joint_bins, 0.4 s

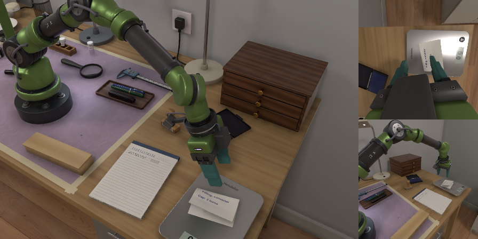R joints 51 52 -24 62 15 59 -45, 301 -552 100, 23 -28 -93, -76 -65 0, 60. Camera -4 -932 683, 35 66 -67, 88 -47 0

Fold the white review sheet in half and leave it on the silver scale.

134 126 135 146 137 110 118 16
